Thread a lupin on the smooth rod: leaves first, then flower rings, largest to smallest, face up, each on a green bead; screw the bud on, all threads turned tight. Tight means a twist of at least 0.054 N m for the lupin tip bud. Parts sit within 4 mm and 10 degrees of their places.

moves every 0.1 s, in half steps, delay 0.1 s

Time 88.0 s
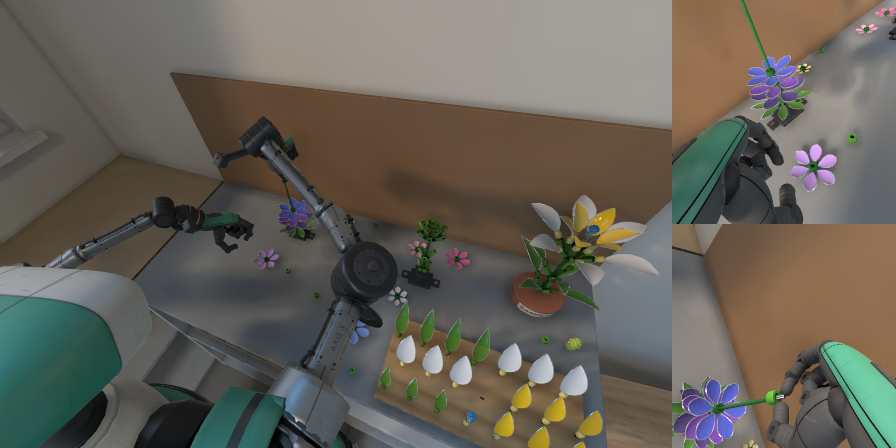C550 R454632403516599504478500597002t519534606i520557608m507545563r490543556l478542551e500613314 L414670378522595479431500428012t517472606i517434608m507456574r490460566l479461559e314633328

R500508500491500536500
R500508500491500536500
R497510500492500538500
R497516500494500534500
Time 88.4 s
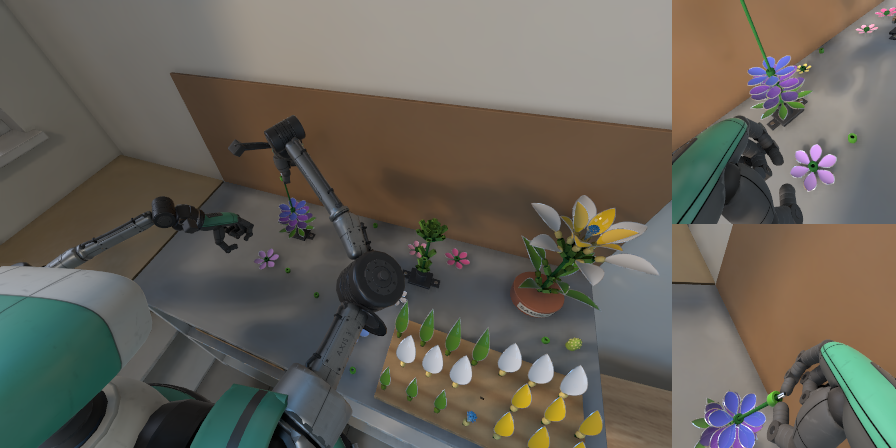C550 R454634403487599497478500597003t518534607i520557608m507545563r490543556l478542551e503620312 L414670378522595479431500428012t517472606i517434608m507456574r490460566l479461559e314633328

R497542500495498522500
R497570500496498511500e513536487
R497590500
R496592498
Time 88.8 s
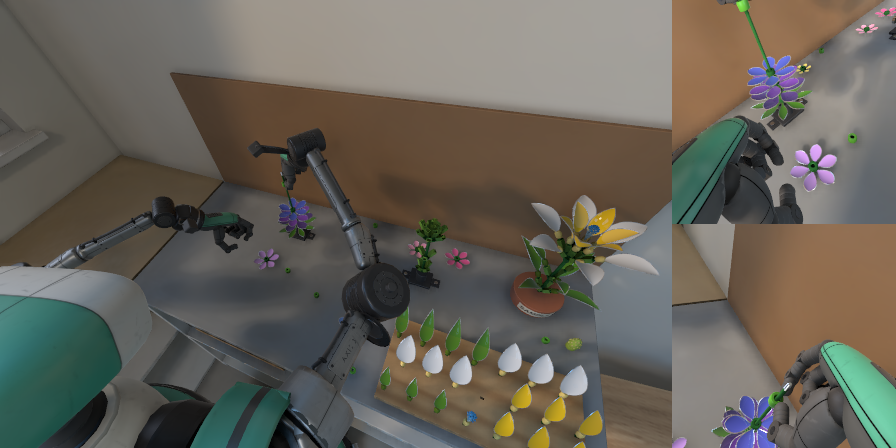C550 R453641403473596494477500597003t518534607i520557608m507545563r490543556l478542551e504625311 L414670378522595479431500428012t517472606i517434608m507456574r490460566l479461559e314633328

R496588498
R496578498
R496558498
R496536498
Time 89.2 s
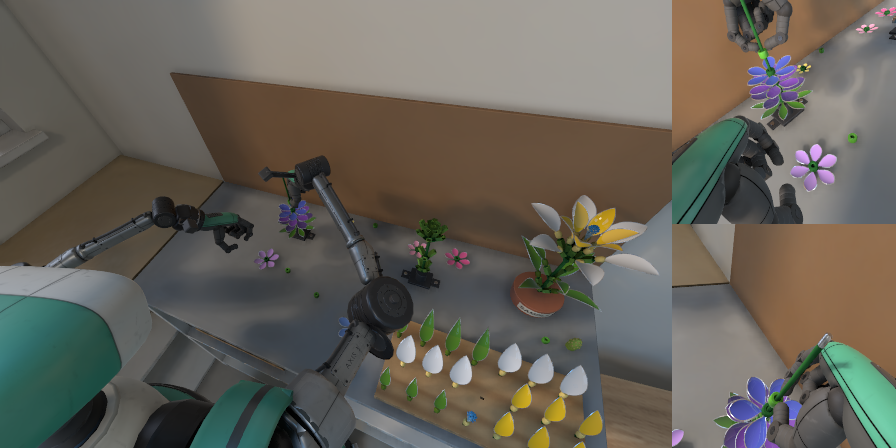C550 R453658403473596494477500597003t518533607i520557608m507545563r490543556l478542551e506633308 L414670378522595479431500428012t517472606i517434608m507456574r490460566l479461559e314633328

R497516500
R496508498
hold
hold
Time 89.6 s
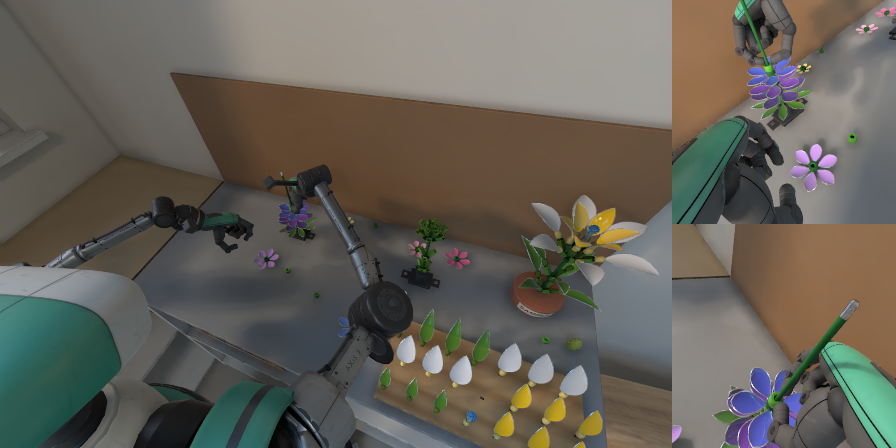C550 R453663403473596494477500597003t518533607i520557608m507545563r490543556l478542551e506636307 L414670378522595479431500428012t517472606i517434608m507456574r490460566l479461559e314633328

R500500500500500500500i500493496
hold
hold
hold
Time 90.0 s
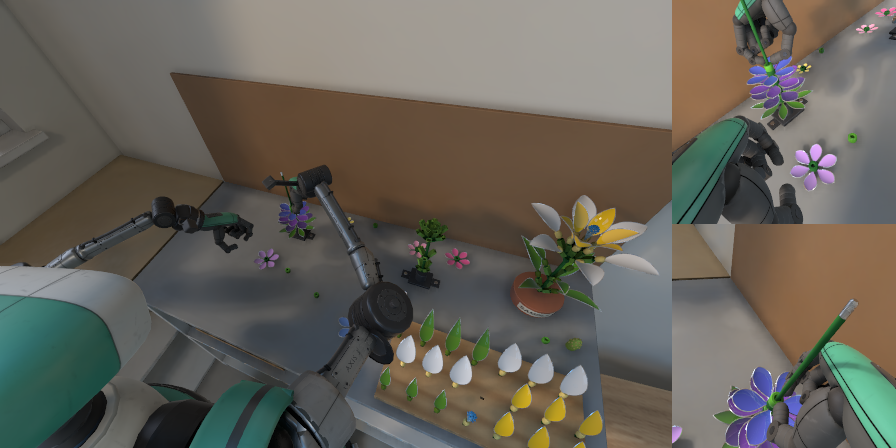C550 R453663403472596494477500597003t519533607i519557607m507545563r490543556l478542551e506636307 L414670378522595479431500428012t517472606i517434608m507456574r490460566l479461559e314633328

R500500500500500500500
hold
hold
hold
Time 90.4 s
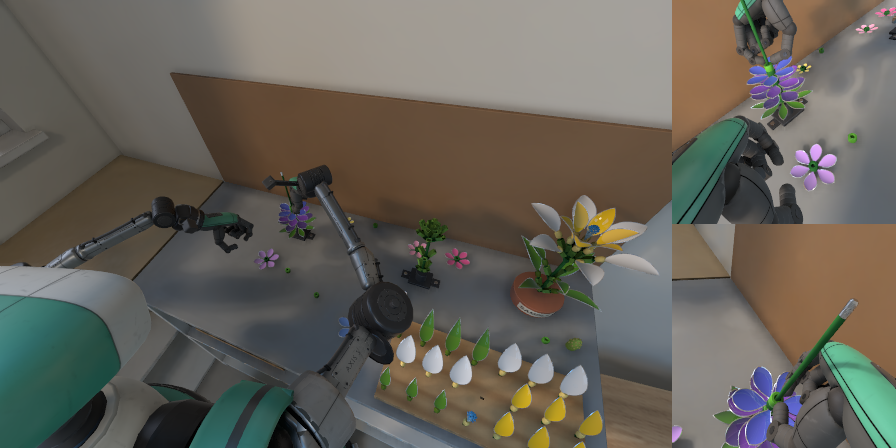C550 R453663403472596494477500597003t519533607i519557607m507545563r490543556l478542551e506636307 L414670378522595479431500428012t517472606i517434608m507456574r490460566l479461559e314633328

Rt500505497i501495498 L519502485500506500500
Rt500502499i500499499 L541504469500514500500
Rt500499500i500501500 L566508448500522500500
R503498500t500498500i500502500 L580512437500526500500
R513488503500500497500t500497500 L589514429500530500500
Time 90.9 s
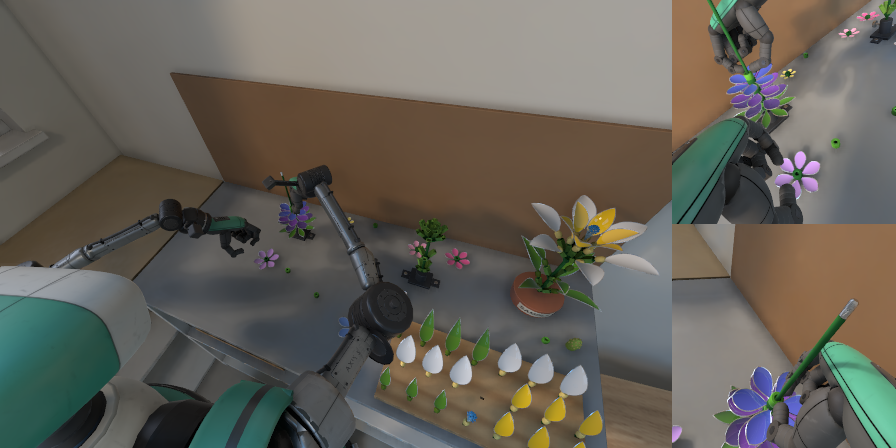C550 R453663403472596494477500597003t519533607i519557607m507545563r490543556l478542551e506636307 L423671371520595476423500436012t517472606i517434608m507456574r490460566l479461559e320636332

R527474504t500494501i499507500m500499504r500499502l500499501 L591512428500530500500e565514529
R546464496t499496500i499507500m500498507r500498506l501498505 L591510428500530500500e570510528
R564460484m500498507r500499505l500499504 L591512428500530500500e573512526
R577450468500500503500t499500499m499500506r500499503l501498504 L592514427500530500500e579514521
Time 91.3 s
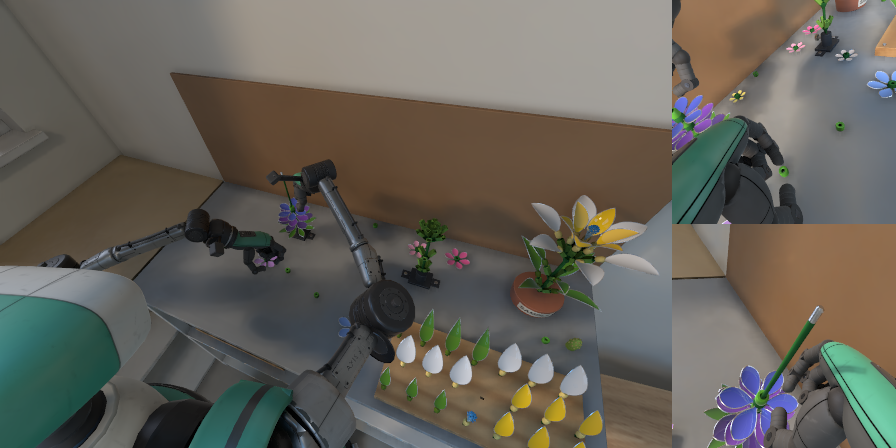C550 R458659403474596494477500597011t519528607i518563607m507544567r490542558l478541552e507634307 L439674358515595473413500451012t517472606i517434608m507456574r490460566l479461559e330638336

R584442454m499501504r500500502l501498503 L591514428500530500500e584514517
R584438444m500501503r500500502l501499503 L591514428499530498500e585512513
R583440440498500501500r500500502 L588516428500528497500
R583440440m500500501r500500502 L589516429502528499500
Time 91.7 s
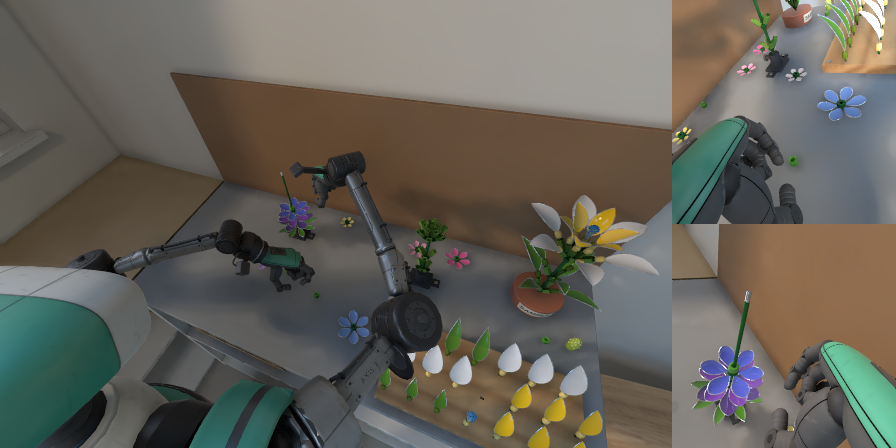C550 R474648395472596494477499597012t518528606i518565608m506544573r490541562l479538557e518631299 L458677343509595470404499471012t517472606i517434608m507456574r490460566l479461559e347641340

R583438440r500500502l500500501 L589514429502528499500
R580440440500500503500r500500502l500500501 L588516428500530500500
R577444442l500500501 L583516431500528500500
R563454454r500499501 L568512444502522499500
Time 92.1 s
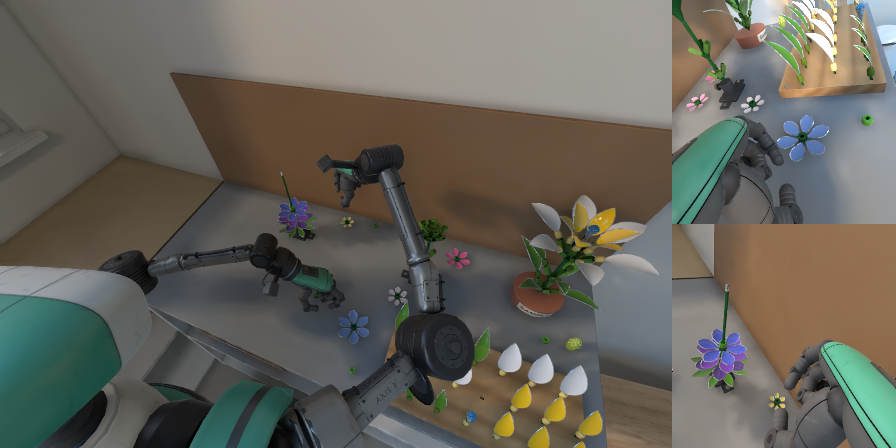C550 R491636383471596494478499597012t518528606i518565608m506544574r490541565l479539559e526627288 L476680329502595469400499491012t517472606i517434608m507456574r490460566l479461559e367643339

R546466468498498501500 L548508461500514497500
R523482484 L525504480500508497500
hold
hold
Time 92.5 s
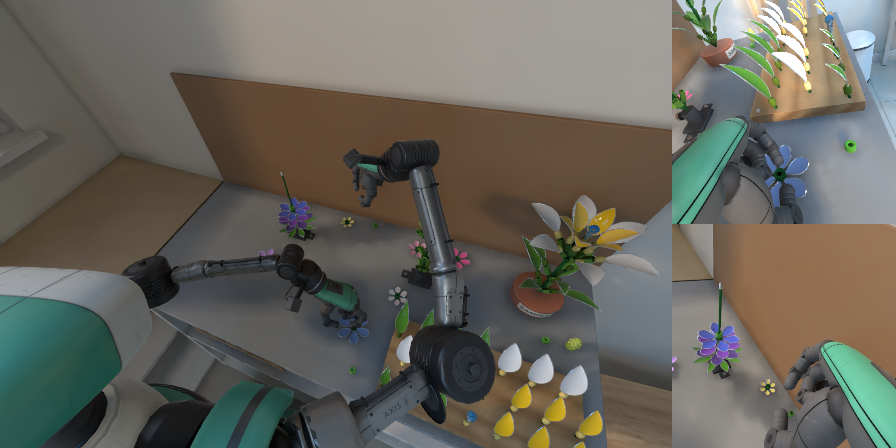C550 R501629375470595494477499597012t518528606i518565608m506544574r490540566l479539559e530625283 L486682320499595469400500504012t517472606i517434608m507456574r490460566l479461559e380644335

hold
hold
L512512505e510484502
L522524511e521476501
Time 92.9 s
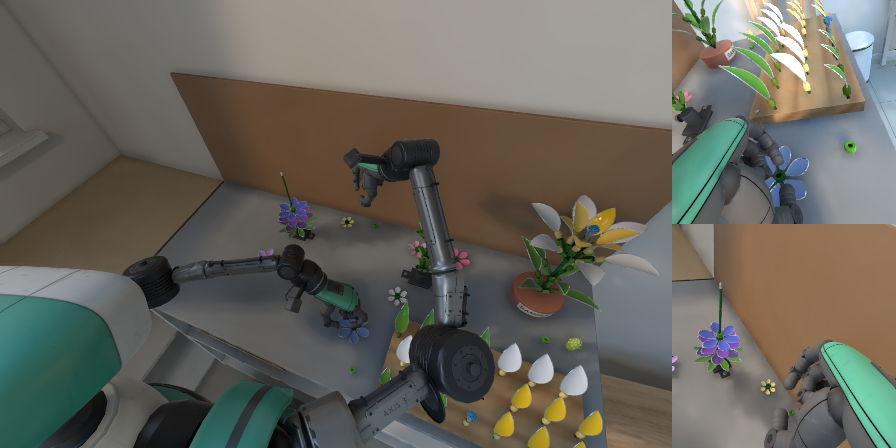C550 R501629376470595494477499597012t518528606i518565608m506544574r490540566l479539559e530625283 L486682320499595469400500504012t517472606i517434608m507456574r490460566l479461559e379644336

L526532512e527478498
L525532511500498500500e525486495
L515528506e517496496
L505518503
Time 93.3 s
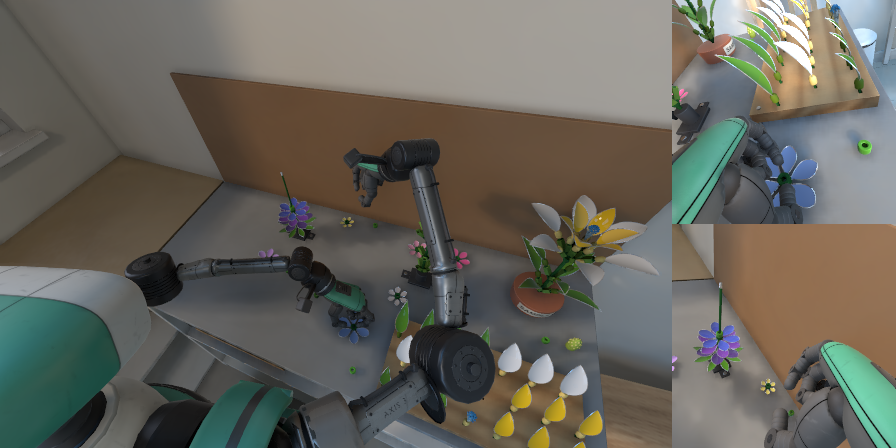C550 R501629376470595494477499597012t518528606i518565608m506544574r490540566l479539559e530625283 L491688322499595469400500504012t517472606i517434608m507456574r490460566l479461559e384640335

L500510500
hold
L500500500
Lt500497500i500503500
Lt500495500i500505500
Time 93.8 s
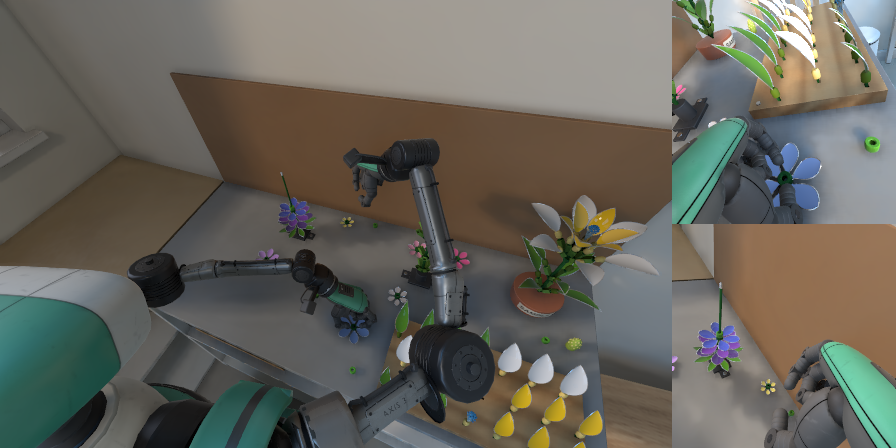C550 R501629376470595494477499597012t518528606i518565608m506544574r490540566l479539559e530625283 L492691322499595469400500503012t517472606i517434608m507456574r490460566l479461559e385640335

hold
Li500505500
Li500505500
Lt500499500i500505500
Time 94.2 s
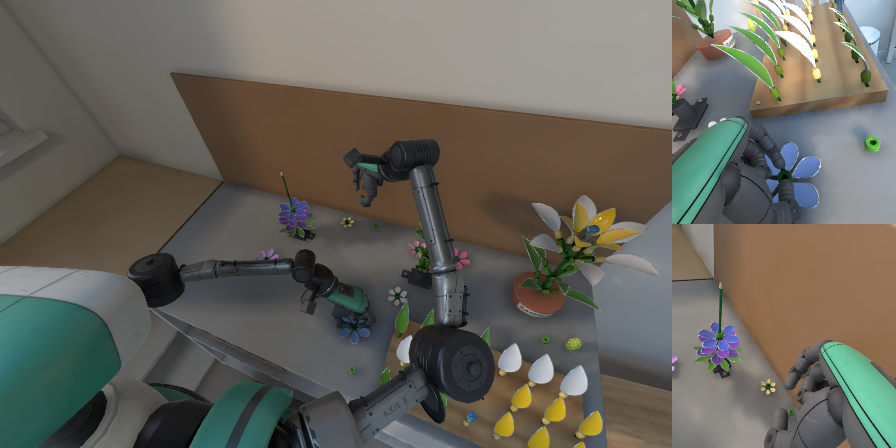C550 R501629376470595494477499597012t518528606i518565608m506544574r490540566l479539559e530625283 L492691322499595469400500503004t517467606i518440608m507456574r490460566l479461559e385640335

Lt500502499i500501499
Lt501498498i501503498m500500499r500500499l500500499
Lt501495497i501505496m500500497r500500497l500500497
Lt501493497i501507496l501500497
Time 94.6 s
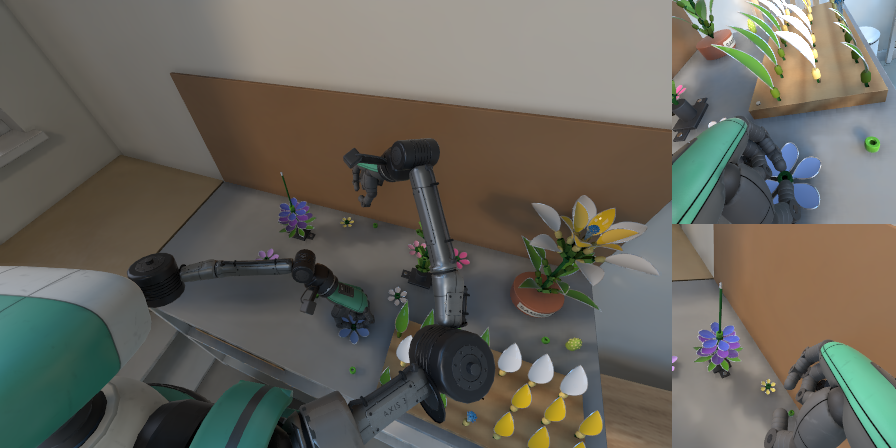C550 R501629376470595494477499597012t518528606i518565608m506544574r490540566l479539559e530625283 L492691322499595469400500503004t518468606i518442608m507456573r490460565l478461559e385640335

Lm500500497r500500497
Lt500493496i502509496m500500497r500500497l501499498
Lm500500497l500500498
Lm500500497r500500497l500500498
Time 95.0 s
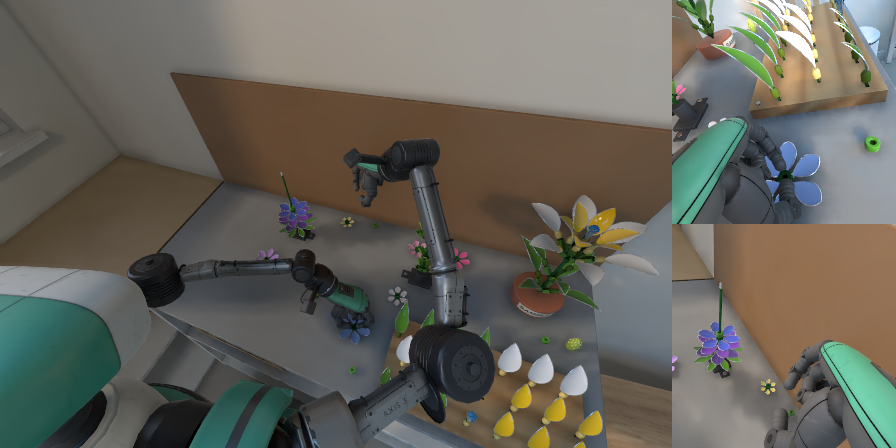C550 R501629376470595494477499597012t518528606i518565608m506544574r490540566l479539559e530625283 L492691322499595469400500503003t518467606i519442608m507456569r490460561l479460555e385640335

Lm500500497l500500498
Lm500500497r500499497l500499498
L497488503
L495466509500498500500m500500497r500499498l500499498
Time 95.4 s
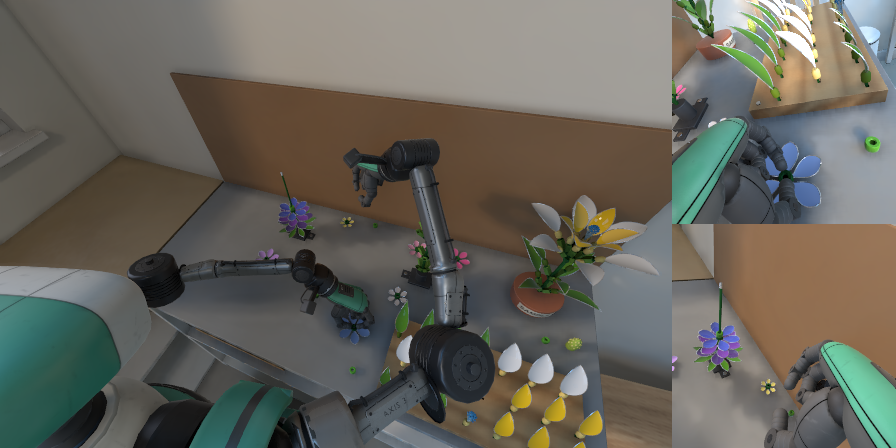C550 R501629376470595494477499597012t518528606i518565608m506544574r490540566l479539559e530625283 L492691322499595469400500503003t518467606i519442608m507456566r490460559l479460553e385640335

L488442526500492500500
L477428547500484500500
L465422568500480500500m500499499r499499499l500499499
L460422577498478501500e453456525
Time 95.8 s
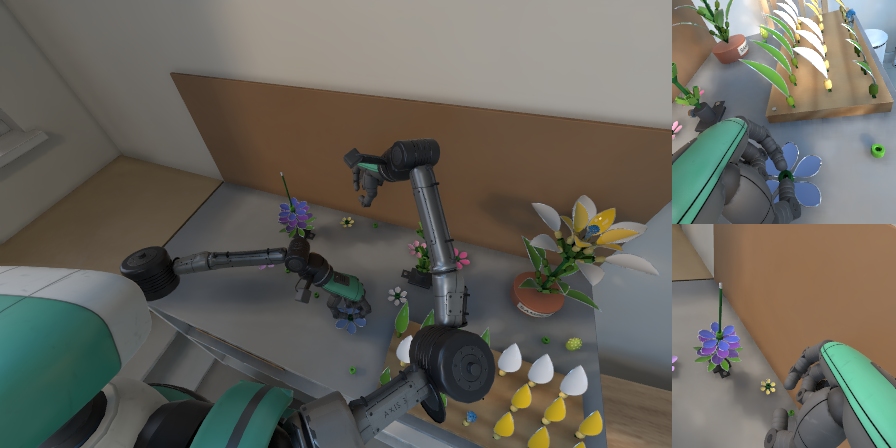C550 R501629375470595494477499597012t518528606i518565608m506544574r490540566l479539559e530625283 L490681328501595469400500497003t518467606i519442608m507456563r490459557l478459551e381636338

L458424578498476501500
L459424580500474500500r500498499
L458426581500476500500
L458426581501476502500
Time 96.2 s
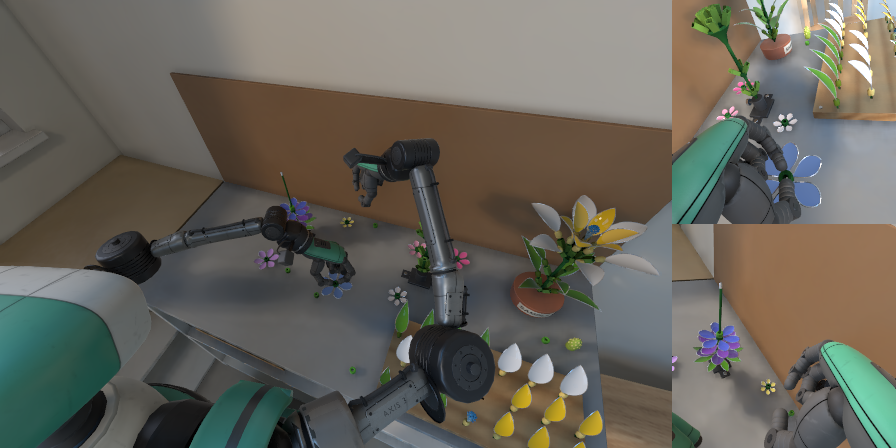C550 R501629376470595494477499597012t518528606i518565608m506544574r490540566l479539559e530625283 L482665343507595469402500480004t518467606i519442608m507455562r490458556l478458551e372628342

L458426581498476501500
L459424580500476500500
L459424580500476500500e475456505
L459424580501474502500
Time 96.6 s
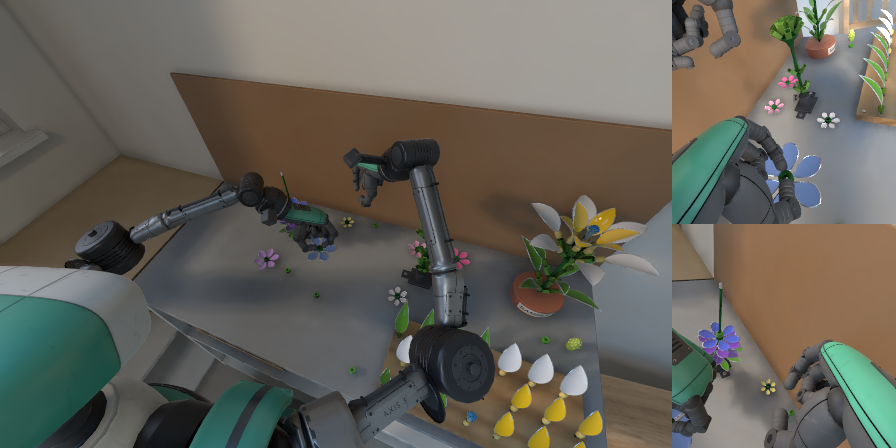C550 R501629376470595494477499597012t518528606i518565608m506544574r490540566l479539559e530625283 L472648362512595471407500462004t518467606i519442608m507455562r490457555l478458551e364619344

L458424578501474502500
L458426578500476500500
L457426580500476500500
L456430582500476500500
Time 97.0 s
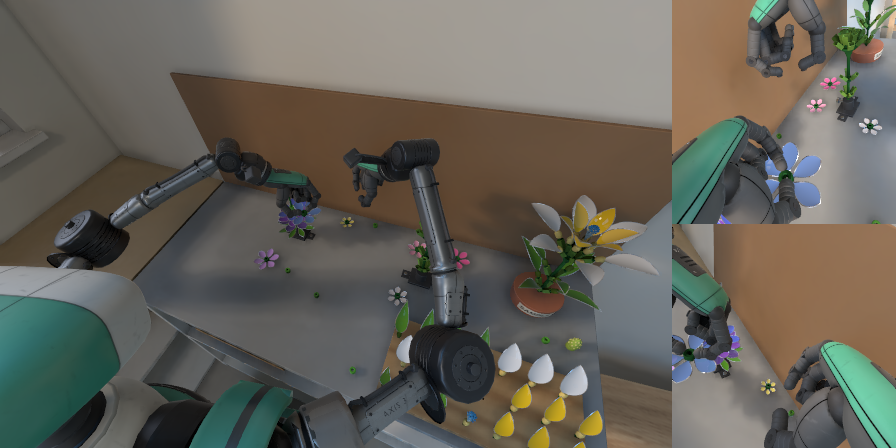C550 R501629376470595494477499597012t518528606i518565608m506544574r490540566l479539559e530625283 L464633378517595473416500446004t518467606i519442608m507455562r490457555l478458551e362611344

L453438585501474502500
R499498498 L451456589501474502500
L455476581500478500500e505476496
L465498562500484500500
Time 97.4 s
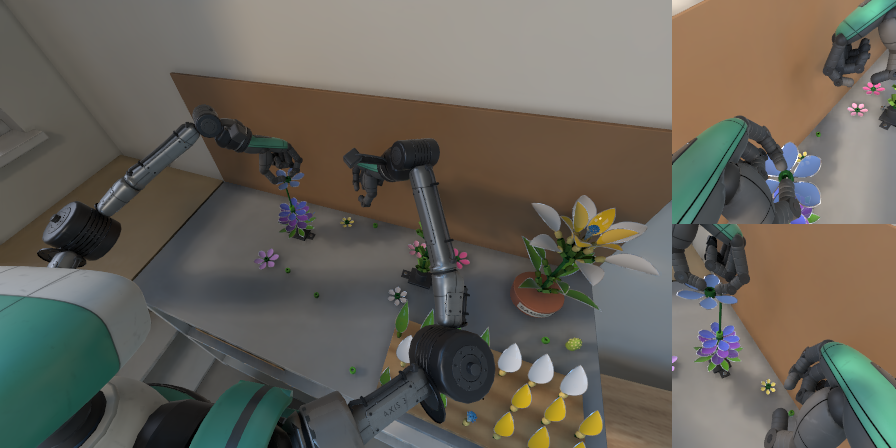C550 R501629375470595494477499597012t518528606i518565608m506544574r490540566l479539559e530625283 L456623394520595477425500434004t518467606i519442608m507455562r490457555l478458551e363606344

L478508539500490500500
L491508518
hold
L502498499503500500500
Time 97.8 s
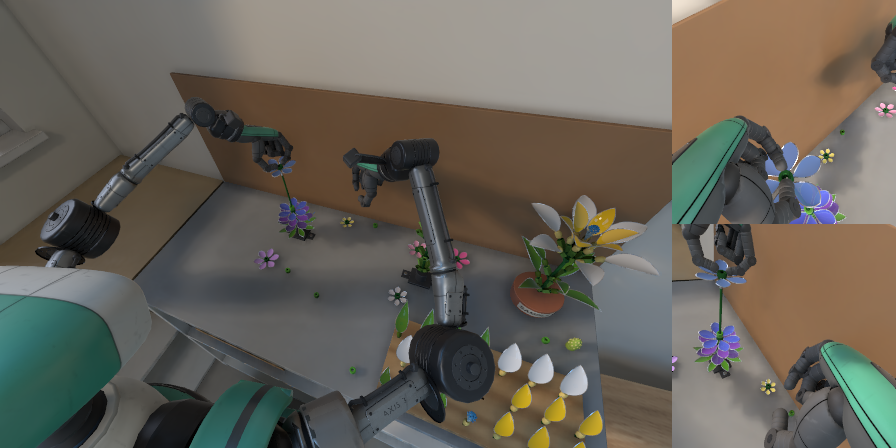C550 R500629376470595494477499597012t518528606i518565608m506544574r490540566l479539559e530625283 L451623403522595477431499428004t518467606i519442608m507455562r490457555l478458551e363604344

hold
L499500498
hold
hold
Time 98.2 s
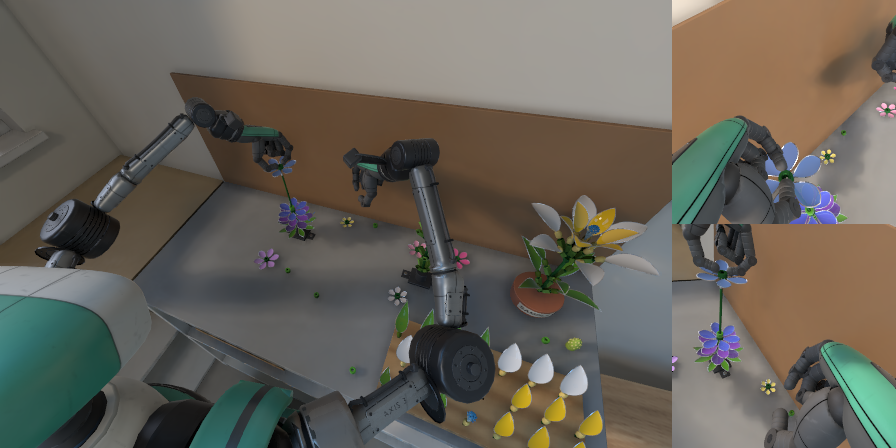C550 R501629375470595494477499597012t518528606i518565608m506544574r490540566l479539559e530625283 L451623403522595479431500428004t518467606i519442608m507455562r490457555l478458551e363605344

L500506500
L500514500
L499518498
L499520498
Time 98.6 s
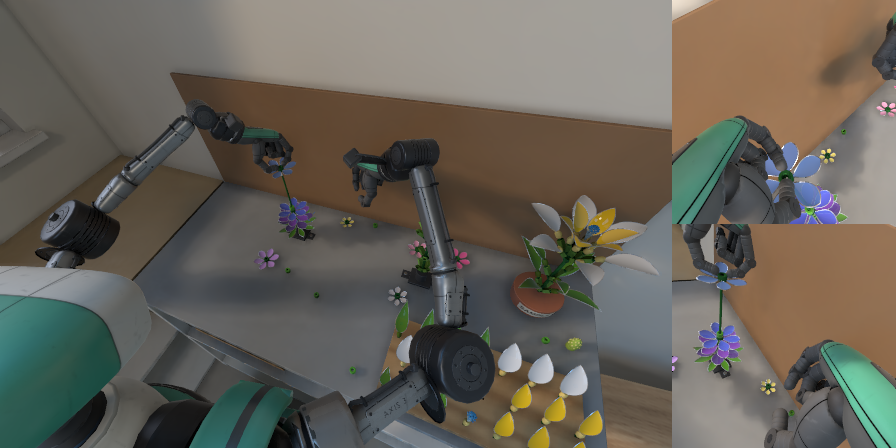C550 R501629375470595494477499597012t518528606i518565608m506544574r490540566l479539559e530625283 L451625403522595479431500428004t518467606i519442608m507455562r490457555l478458551e362606344

L499532498
L502548499
L500564500
L500578500
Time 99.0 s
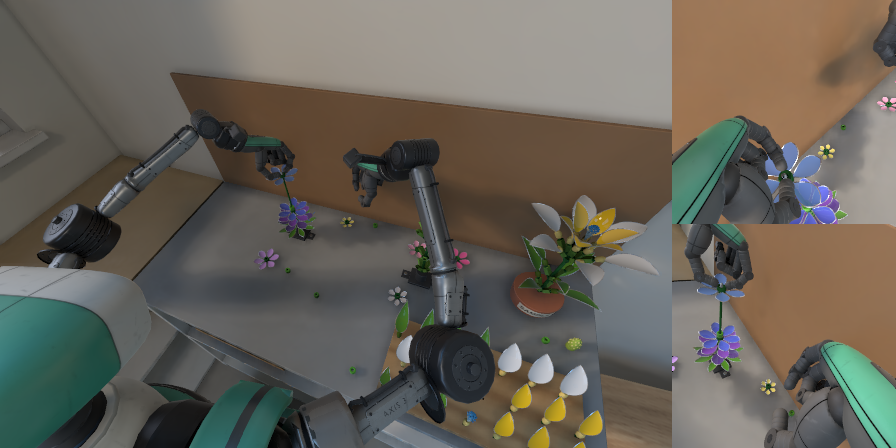C550 R500629375470595494477499597012t518528606i518565608m506544574r490540566l479539559e530625283 L451633403522595479431500428004t518467606i519442608m507455562r490457555l478458551e360611345

L500586500e484538503
Re502494499 L500586500e487536500
L499576498e490532500
L499562498
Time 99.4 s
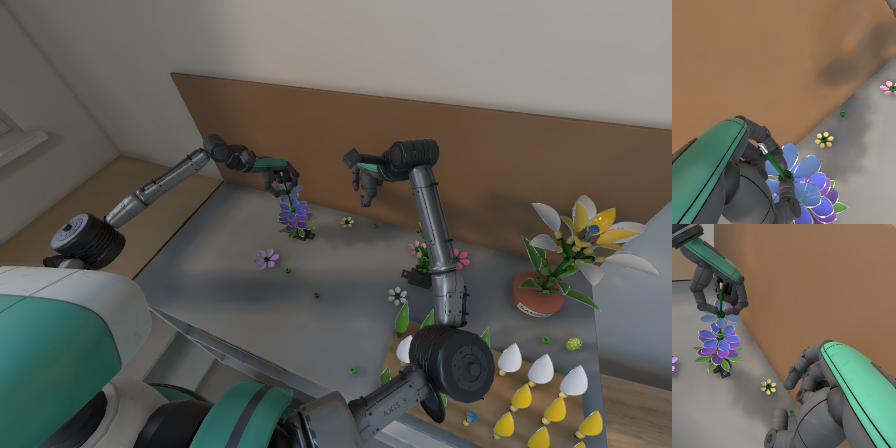C550 R500629376470595493477500597012t518528606i518565608m506544574r490540566l479539559e530624283 L451650403522595479430500428004t518467606i519442608m507455562r490457555l478458551e357618345

L499546498
L500528500
L500514500
hold
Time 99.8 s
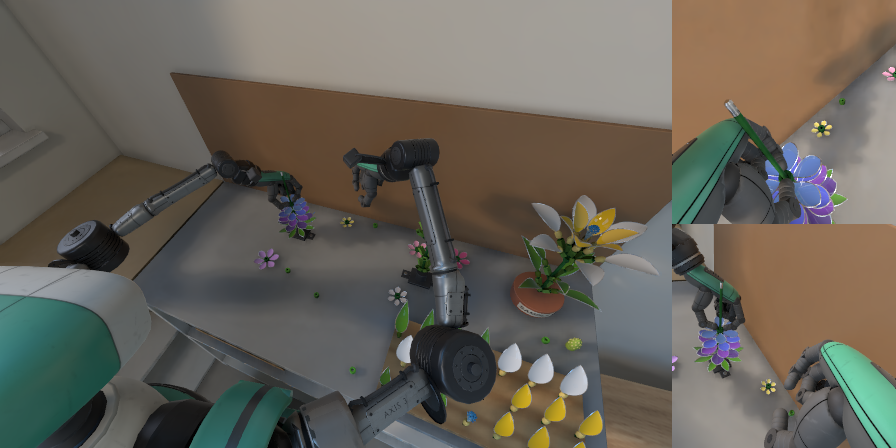C550 R501629376470595493477499597012t518528606i518565608m506544574r490540566l479539559e530624283 L451658403522595479430500428004t518467606i519442608m507455562r490457555l478458551e357622345

hold
hold
hold
Re506482492
Re511466485
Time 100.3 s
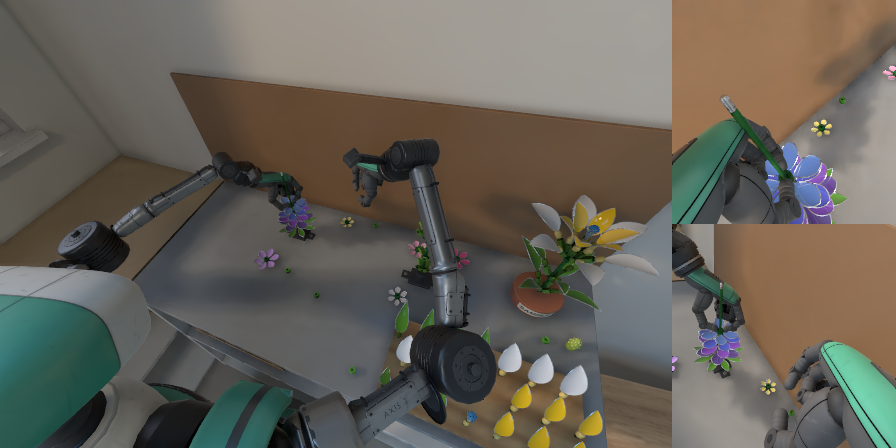C550 R500629375470595493477499597012t518528606i518565608m506544574r490540566l479539559e530624283 L451659403522595479430500428004t518467606i519442608m507455562r490457555l478458551e357622345

Re512460483
Re510462484
R500500500500500500500e507464486
R500500500e505466488
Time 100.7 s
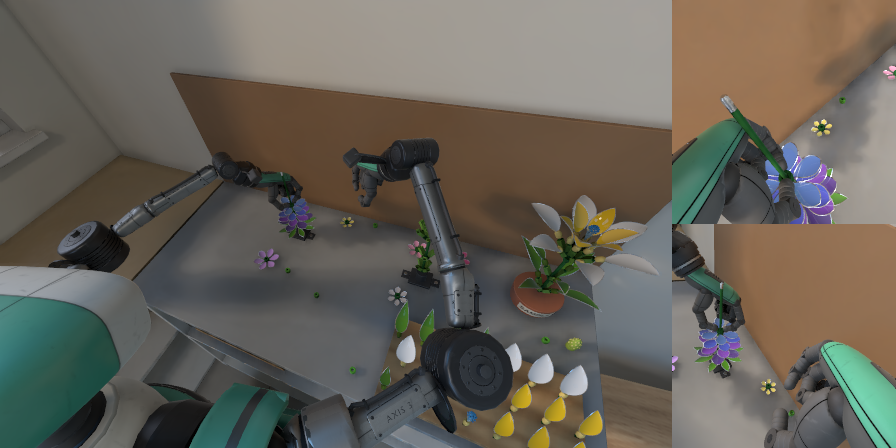C550 R501629375470595493477500597012t518528606i518565608m506544574r490540566l479539559e532616279 L451659403522595479430500428004t518467606i519442608m507455562r490457555l478458551e357622345

Re504466489
Re504466486
Re503466487
hold
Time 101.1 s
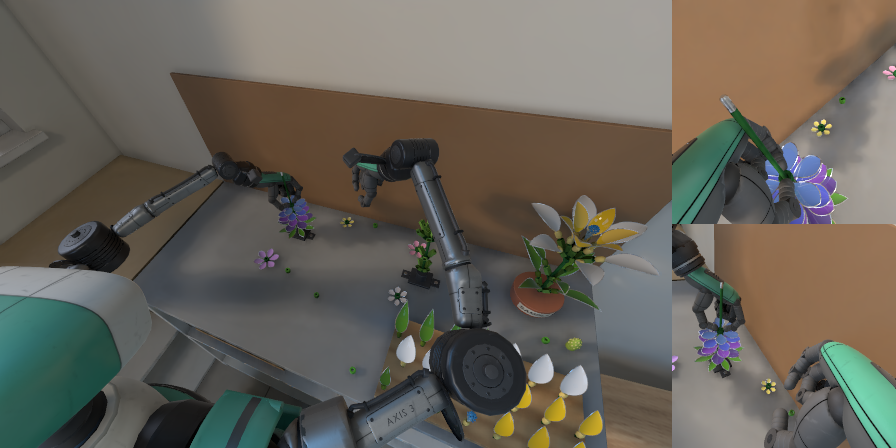C550 R501629375470595493477500597012t518528606i518565608m506544574r490540566l479539559e533609276 L451659403522595479430500428004t518467606i519442608m507455562r490457555l478458551e357622345

Re501486494
hold
hold
hold
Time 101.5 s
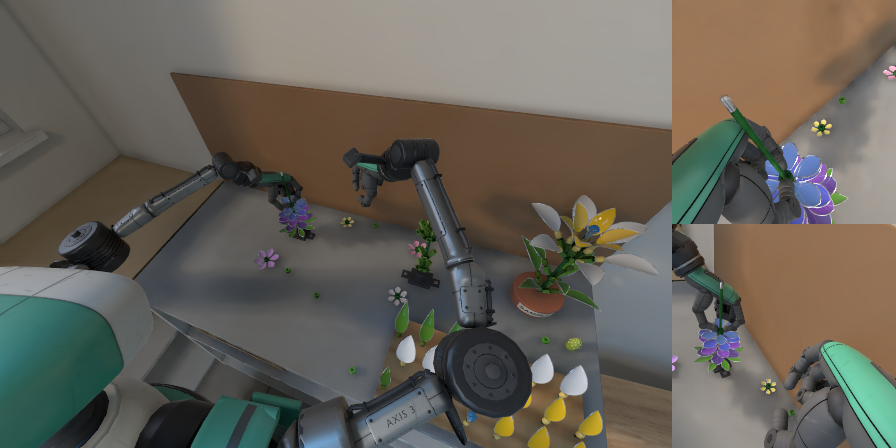C550 R501628375470595493477500597012t518528606i518565608m506544574r490540566l479539559e533607276 L451658403522595479430500428004t518467606i519442608m507455562r490457555l478458551e357622345

R501508504500508500500 Lt500495497i501507496
R502516509498516501500 Lt500498499i500502499
R503524513500526503500 Lt500501500i500499500
R504528515500532503500 L498498501t500502500
R504534517500536503500 L489486509t500503500i500498500
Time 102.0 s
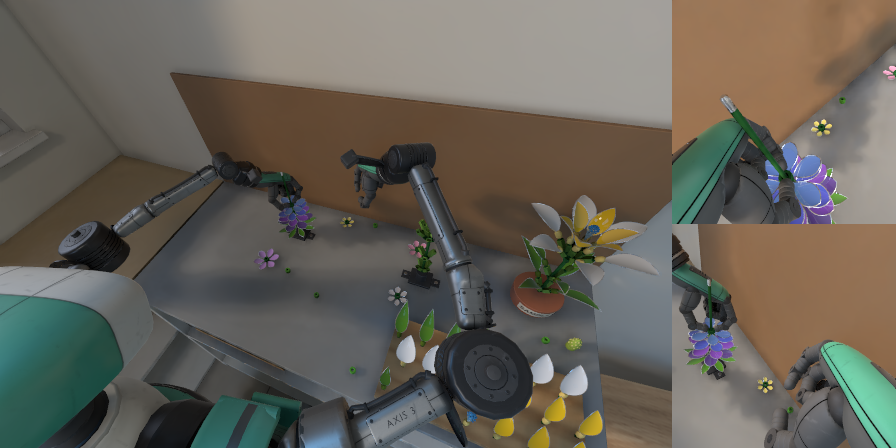C550 R501631377469595496487500599012t518528606i518565608m506544574r490540566l479539559e533608275 L451659403522595479430500428004t518467606i519441608m507455562r490457555l478458551e357622345

R507534518500536503500 L480474516t500504500i499494500m500501502r500501502l500501501
R505534519500536503500 L462472513i499494500m500502507r500502504l500501503
R504534517501536502500 L449478498m500501508r500502507l501502506
R502534519501536502500 L433488469t499501500i499498499m500501507r500500505l501501504e420498491
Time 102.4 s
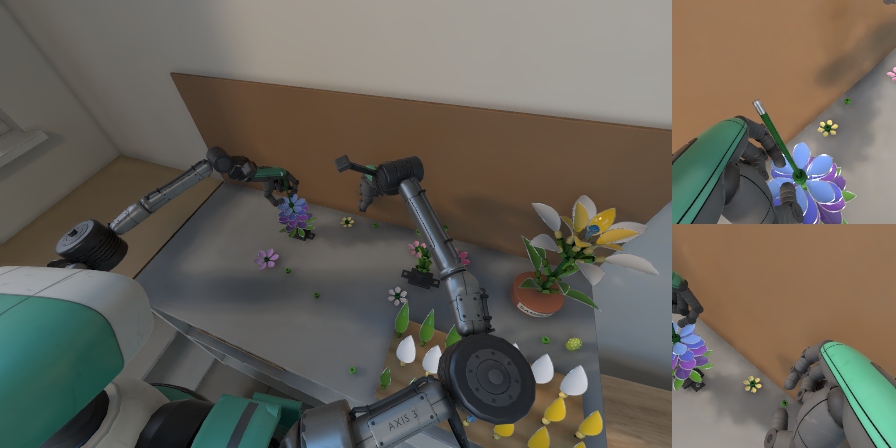C550 R502639382467594505515500599012t518528606i518565608m506544574r490540566l479539559e534609274 L445654405522595479431500428011t518471606i518435608m507457567r490459558l478459553e352621345

R504534517501536502500 L425502443497500500500t499500500m500500505r500500503e397502481
R503534516503536503500 L431526425497502500500r500500502l500500502
R503536516503536503500 L444552419497504500500m499499502r500500502
R505534519501538504500 L462572422r500500502
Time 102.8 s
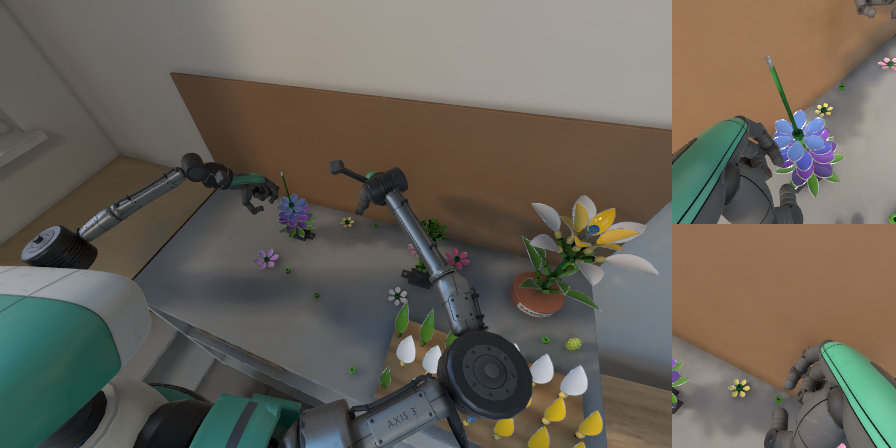C550 R503646385468594513537500593012t518528606i518565608m506544574r490540566l479539559e534610274 L433655396523595479431500428011t517472606i517434607m507457573r490459563l478460556e336622342

R507536521500538503500 L473584426498504501500m500500501r500500502l500500501
R505536519501536502500e491496520 L480588428498504501500l500500501
R504536517501536502500e489498525 L484584433500506500500r500501501
R503534516503536503500 L490568446r500501501
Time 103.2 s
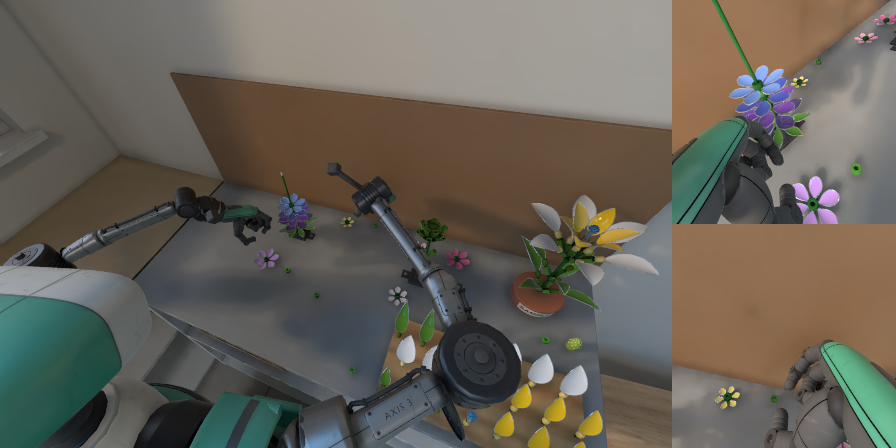C550 R504653389470593521559500581012t518528606i518565608m506544574r490540566l479539559e533610278 L426671381521595478429500430012t517472606i517434607m506457574r490459565l478460558e324629336

R503540516501538502500 L492552462l501501501
R505536519503538500500 L498526481
R505536519501538502500
R504536517503536503500
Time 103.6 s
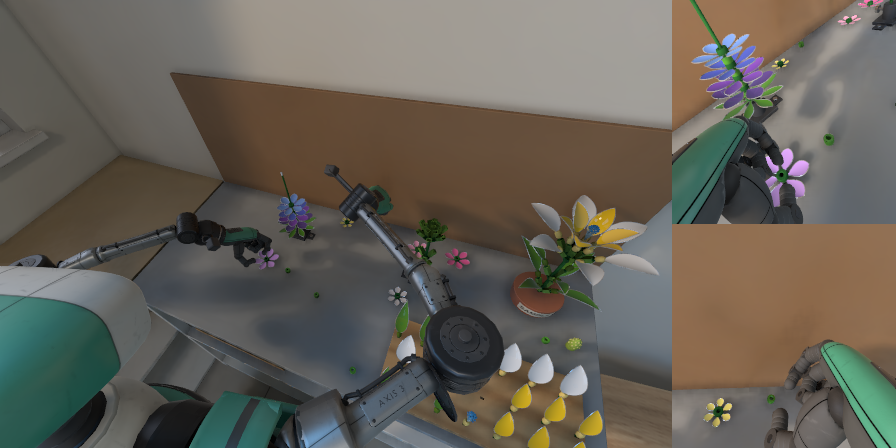C550 R505660393476592530578500563012t518528606i518565608m506544574r490540566l479539559e530612283 L425682372521595478427500431011t517472606i517434607m506457574r490460566l479461559e319633332

R501536517503536503500
R502536519503536500500
R502538519503536500500e470508543
R502538519503536500500
